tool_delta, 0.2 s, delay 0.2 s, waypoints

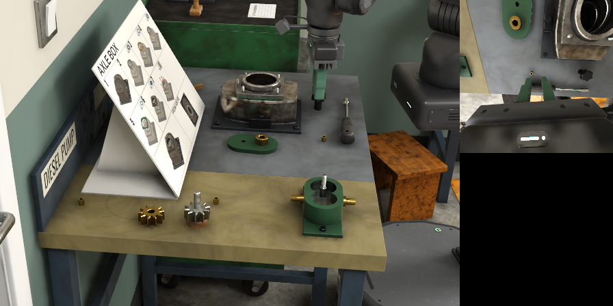R 204 642 1453, 0 100 1, -5 -1 100, 21. Base. Camera 1608, 1 48 88, 100 -2 0

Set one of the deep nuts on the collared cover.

R485484553501499485500 B500500500
